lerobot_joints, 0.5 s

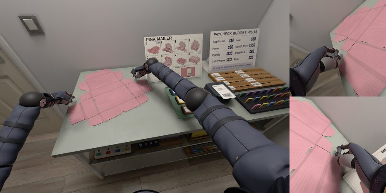R joints 71 10 -58 38 53 -46 5, 796 -111 832, 13 4 -99, 94 31 14, 0, tips 32 78 95, 29 106 124, 5 40 64, -10 37 59, -22 38 55. L joints 34 38 -22 94 33 -69 20, 640 313 831, 14 -1 -99, -99 2 -14, 0, tips 33 -78 94, 28 -106 124, 5 -40 64, -10 -38 59, -22 -37 55. Torso joints 616. Base. Head -12 45. Camera 130 -16 1330, 70 -14 -70, -20 -98 0
{"right_j1.pos": 70.5, "right_j2.pos": 10.3, "right_j3.pos": -58.4, "right_j4.pos": 37.9, "right_j5.pos": 53.0, "right_j6.pos": -45.8, "right_j7.pos": 4.8, "right_grip.pos": 0, "right_thumb_x.pos": 32.3, "right_thumb_y.pos": 77.6, "right_thumb_z.pos": 94.8, "right_index_x.pos": 28.6, "right_index_y.pos": 106.1, "right_index_z.pos": 124.0, "right_middle_x.pos": 5.3, "right_middle_y.pos": 39.7, "right_middle_z.pos": 64.1, "right_ring_x.pos": -10.2, "right_ring_y.pos": 37.1, "right_ring_z.pos": 58.7, "right_little_x.pos": -22.2, "right_little_y.pos": 37.5, "right_little_z.pos": 54.5, "left_j1.pos": 33.7, "left_j2.pos": 38.4, "left_j3.pos": -21.9, "left_j4.pos": 94.5, "left_j5.pos": 32.6, "left_j6.pos": -69.0, "left_j7.pos": 20.0, "left_grip.pos": 0, "left_thumb_x.pos": 32.9, "left_thumb_y.pos": -78.3, "left_thumb_z.pos": 94.2, "left_index_x.pos": 28.1, "left_index_y.pos": -106.1, "left_index_z.pos": 124.1, "left_middle_x.pos": 5.4, "left_middle_y.pos": -40.3, "left_middle_z.pos": 64.1, "left_ring_x.pos": -9.9, "left_ring_y.pos": -37.9, "left_ring_z.pos": 58.5, "left_little_x.pos": -22.2, "left_little_y.pos": -37.5, "left_little_z.pos": 54.7, "t1.pos": 615.8, "forward.pos": 0.0, "left.pos": 0.0, "turn_left.pos": 0.0, "pan.pos": -11.5, "tilt.pos": 44.6}

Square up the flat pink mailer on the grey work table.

{"right_j1.pos": 67.7, "right_j2.pos": 8.8, "right_j3.pos": -58.1, "right_j4.pos": 34.5, "right_j5.pos": 52.7, "right_j6.pos": -41.6, "right_j7.pos": 3.0, "right_grip.pos": 0, "right_thumb_x.pos": 32.2, "right_thumb_y.pos": 77.6, "right_thumb_z.pos": 94.8, "right_index_x.pos": 28.6, "right_index_y.pos": 110.2, "right_index_z.pos": 121.4, "right_middle_x.pos": 5.3, "right_middle_y.pos": 39.3, "right_middle_z.pos": 64.3, "right_ring_x.pos": -10.3, "right_ring_y.pos": 37.2, "right_ring_z.pos": 58.7, "right_little_x.pos": -21.5, "right_little_y.pos": 37.7, "right_little_z.pos": 54.7, "left_j1.pos": 30.8, "left_j2.pos": 36.6, "left_j3.pos": -23.1, "left_j4.pos": 91.8, "left_j5.pos": 29.9, "left_j6.pos": -64.3, "left_j7.pos": 20.2, "left_grip.pos": 0, "left_thumb_x.pos": 32.7, "left_thumb_y.pos": -78.4, "left_thumb_z.pos": 94.4, "left_index_x.pos": 28.8, "left_index_y.pos": -110.0, "left_index_z.pos": 122.0, "left_middle_x.pos": 5.7, "left_middle_y.pos": -40.1, "left_middle_z.pos": 64.9, "left_ring_x.pos": -10.0, "left_ring_y.pos": -37.2, "left_ring_z.pos": 58.5, "left_little_x.pos": -22.0, "left_little_y.pos": -37.3, "left_little_z.pos": 54.7, "t1.pos": 615.6, "forward.pos": 0.0, "left.pos": 0.0, "turn_left.pos": 0.0, "pan.pos": -11.5, "tilt.pos": 44.6}
